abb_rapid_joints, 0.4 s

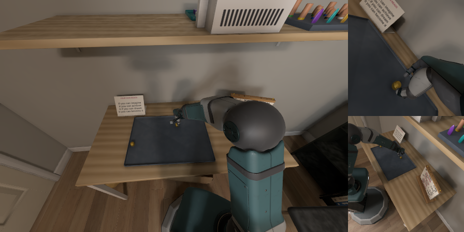R joints -43 27 109 7 0, 470 403 816, 0 0 -100, 73 69 0, 23, tips 15 20 125, 15 73 126, 6 43 74. Torso joints 487. Base. Head 26 49. Camera 11 207 1437, 60 28 -75, 43 -90 0
MoveAbsJ [-43.0,27.4,108.9,6.5,-0.4], vmax, fine, tool0;
g_MoveTo 22.9;
Set_thumb [14.9,20.4,124.7];
Set_index [15.4,73.3,125.6];
Set_middle [6.2,43.4,74.0];
Set_torso [487.4];
Set_base [0.0,0.0,0.0];
Set_head [25.5,48.6];

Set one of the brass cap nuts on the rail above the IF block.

MoveAbsJ [-43.0,27.8,109.0,6.1,-0.1], vmax, fine, tool0;
g_MoveTo 23.3;
Set_thumb [15.0,19.7,124.6];
Set_index [15.3,73.3,125.8];
Set_middle [6.1,43.5,74.3];
Set_base [0.1,0.0,0.0];
